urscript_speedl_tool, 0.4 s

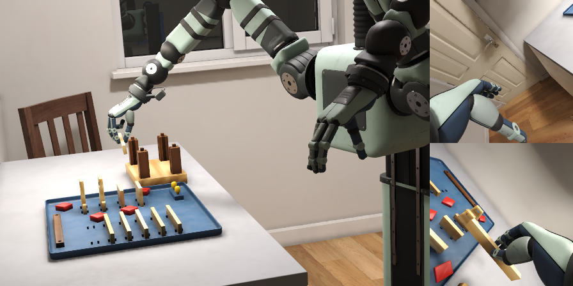R -276 395 1881, -6 100 -3, -96 -6 -26, 4, tips 13 32 105, 18 49 106, 3 48 107, -8 34 56. L 177 287 1104, 0 100 0, 86 0 50, 81, tips 13 10 103, 18 -89 104, 3 -89 105, -11 -90 102. Base. Camera 554, -1 22 98, 100 7 0

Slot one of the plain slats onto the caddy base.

speedl(in_tool([-0.221, -0.094, -0.007, -0.02, 0.01, -0.02]), a=5) # right
rq_move(255) # right
set_thumb([0.000, 0.000, 0.000]) # right
set_index([0.000, 0.000, 0.000]) # right
set_middle([0.000, 0.000, 0.000]) # right
set_ring([0.000, 0.000, 0.000]) # right
speedl(in_tool([0.000, -0.001, 0.000, 0.00, 0.00, 0.00]), a=5) # left
rq_move(0) # left
set_thumb([0.000, 0.000, 0.000]) # left
set_index([0.000, 0.000, 0.000]) # left
set_middle([0.000, 0.000, 0.000]) # left
set_ring([0.000, 0.000, 0.000]) # left
set_base([0.000, 0.000, 0.000])
